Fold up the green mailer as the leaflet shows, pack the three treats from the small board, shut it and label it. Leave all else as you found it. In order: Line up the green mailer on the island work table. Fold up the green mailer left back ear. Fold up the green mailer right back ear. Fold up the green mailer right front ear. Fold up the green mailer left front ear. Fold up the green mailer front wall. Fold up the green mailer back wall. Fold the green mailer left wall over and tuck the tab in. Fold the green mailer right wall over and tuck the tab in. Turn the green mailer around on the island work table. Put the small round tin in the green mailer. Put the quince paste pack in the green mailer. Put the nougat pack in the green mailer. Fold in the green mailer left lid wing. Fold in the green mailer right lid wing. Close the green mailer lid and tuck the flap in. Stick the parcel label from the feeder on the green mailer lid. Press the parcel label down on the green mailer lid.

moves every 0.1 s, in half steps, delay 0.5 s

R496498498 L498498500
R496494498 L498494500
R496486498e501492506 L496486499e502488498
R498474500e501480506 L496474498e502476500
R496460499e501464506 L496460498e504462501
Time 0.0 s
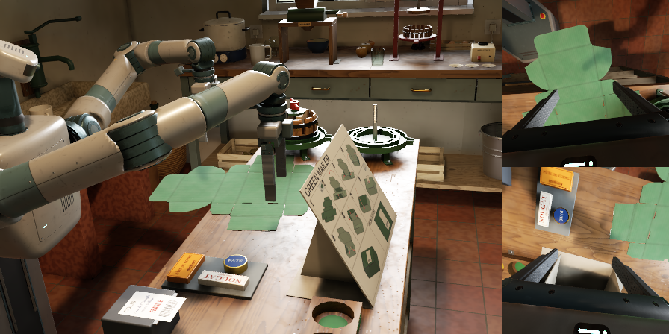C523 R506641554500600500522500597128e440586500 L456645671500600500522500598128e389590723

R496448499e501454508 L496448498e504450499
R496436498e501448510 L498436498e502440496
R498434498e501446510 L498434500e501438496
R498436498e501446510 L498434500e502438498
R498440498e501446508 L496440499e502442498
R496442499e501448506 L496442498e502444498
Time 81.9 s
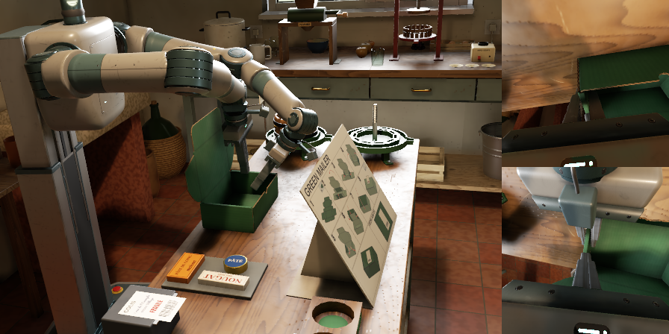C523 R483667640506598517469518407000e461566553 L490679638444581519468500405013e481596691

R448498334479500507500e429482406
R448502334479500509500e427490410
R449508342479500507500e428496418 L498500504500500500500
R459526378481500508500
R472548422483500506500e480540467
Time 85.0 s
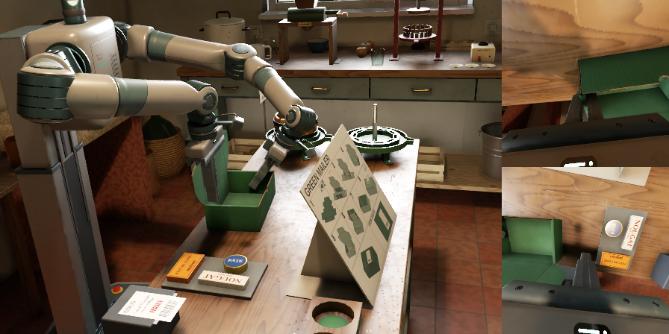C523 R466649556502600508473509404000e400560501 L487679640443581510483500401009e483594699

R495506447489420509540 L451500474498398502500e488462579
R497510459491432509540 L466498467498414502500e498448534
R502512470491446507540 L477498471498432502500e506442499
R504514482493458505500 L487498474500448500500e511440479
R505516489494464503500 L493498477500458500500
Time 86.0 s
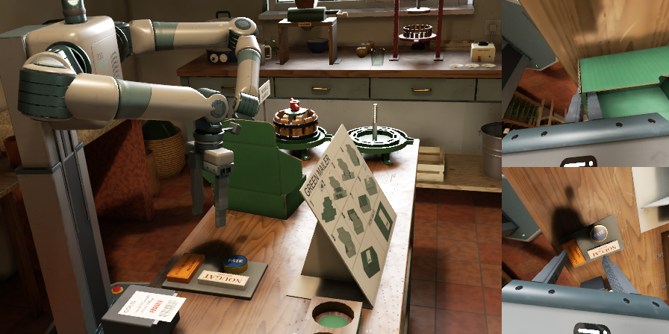C523 R465651536491599489566498425082e401560501 L469679638475581447590500457009e484580746

R516534498491442505500 L528500455498424500500
R519542496489430507500 L543500445498408500500
R521550497489430507500 L562498437500394500500
R521554497493450505500 L580498438500386498500e480616387
R520552499496474503500 L598498446500384498500e483590365
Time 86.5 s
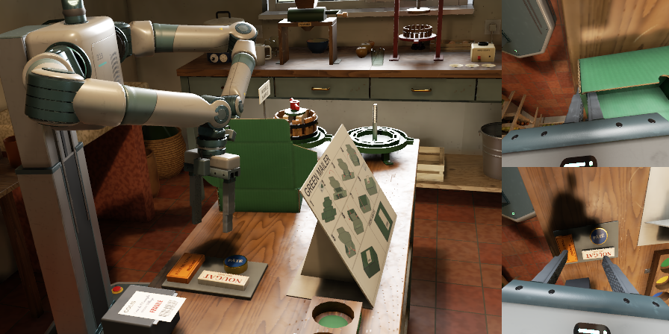C523 R467656534492598483584498446082e403562502 L468679632493582443599500488009e484584746

R516542500 L610498457498384498500e482568357
R512530502 L614498472498388498500e481550361
L611498486500398498500e482534375
L595498496500416500500e483520397
L574498503500438500500e487510424
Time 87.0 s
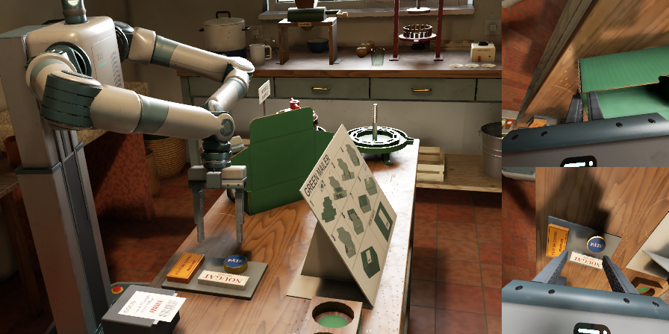C523 R471665533497597475599500486082e410565504 L479679620532581451584500554009e478613738

L550498506500458498500e492504451
L527500507
hold
L501498504500498500500
hold
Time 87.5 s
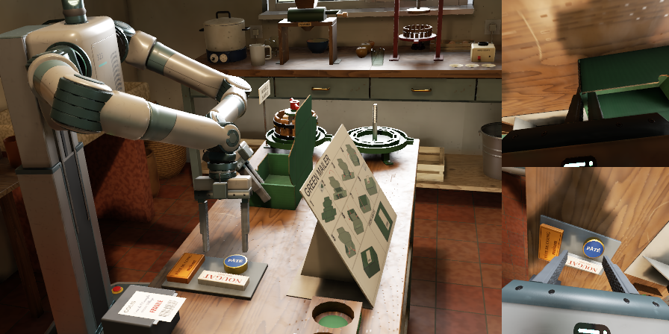C523 R473671533497596474599500488082e414567506 L502679615557581485526500597009e475623711

hold
R506508503 L498498502500500500521
R511520505
R519538506
R522550505500502500500 L498494502
R518552502 L488472502
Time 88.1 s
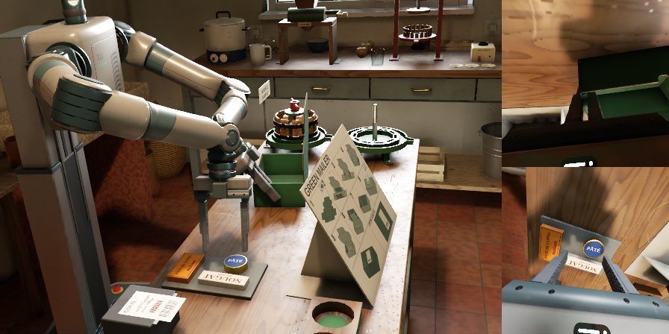C523 R473671533497597474599500487082e414567506 L507679616559581493513500599009e474624705

R512544503 L473440505
R504526502 L454398514e518462498
R500510502500500498497 L446368531500502500500e527448511
R498500502500500498497e506496503 L462370574503518506500e535436571
R498498502500500500497 L489390620508538513500e537430642
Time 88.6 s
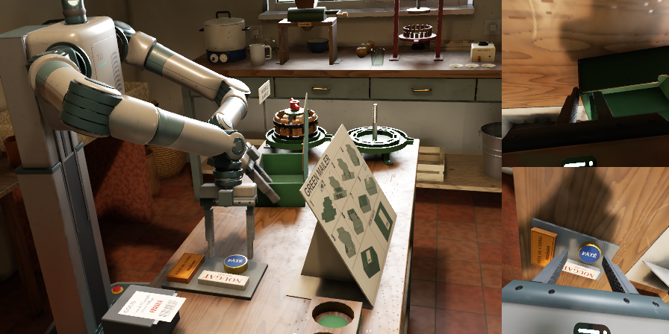C523 R476677533496597474599500487082e417570507 L507679616558581493513500599030e474624705

L515414655512560518500e527424703
R501496506500498500497 L525426670513572522500e509414733
R499496504 L529430673513580524500
R496492501500500498497 L531430671513582526500
R492474499 L533432667513580526500
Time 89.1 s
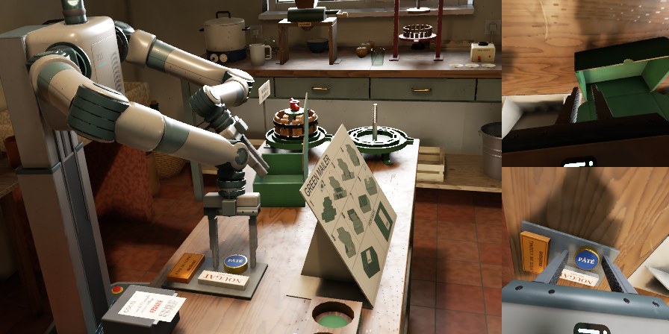C523 R477682533497597474599500486075e420573509 L499657622557582490518500598030e478616708

R488452500500500500497 L536432666513580524500
R481436504 L538432666513578524500
R475432503500500500497 L538434664511578524500
R479450503 L532442643509570521500
R488472502500500500497 L524454614508556517500
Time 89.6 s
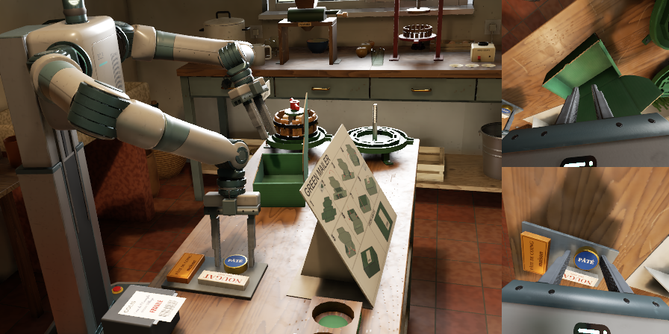C523 R477682534497597474599500487069e420572509 L505643656533591474565497576030e479599752

R494490501 L513472570507536509500
R498498502500500502497 L506486535503518504500
hold
R498498500500500500497
hold
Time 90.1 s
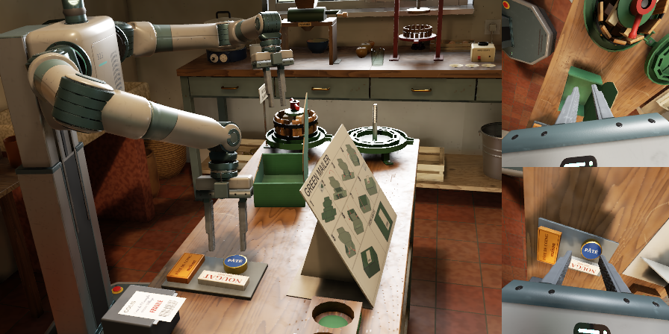C523 R474670534497597475599499487060e414568506 L513630689503596472595506531030e469585778

R498498500500500500497
R498498502
R498498502500500500497
L498500500
R498498502500500500497
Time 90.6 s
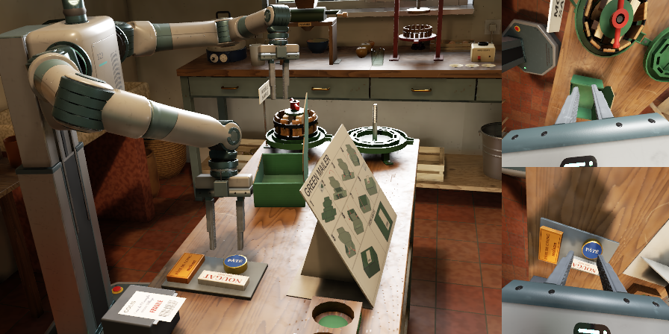C523 R474670534497597475599500487054e414567506 L514627695496596474597509520030e468583780

hold
R500498502500500500497 L498498500
hold
R498498500498500500497
R498498500
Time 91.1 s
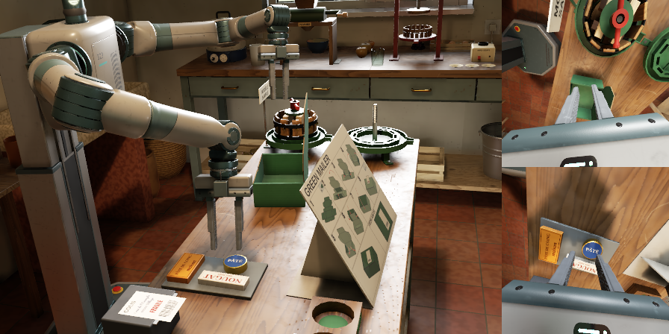C523 R474670534497597475599500487045e414567506 L514627695496597474597509520030e469583780

R498498500500500500497
hold
R498498502500500500497
hold
R498498502500500500497
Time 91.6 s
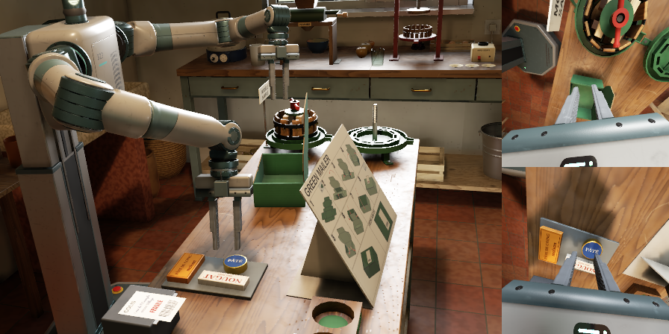C523 R474670534496597474599500487039e414567506 L514627695496597474597509520030e469583780

hold
R498496502500500498497
hold
R498496500500500500497
R498498500500500500500
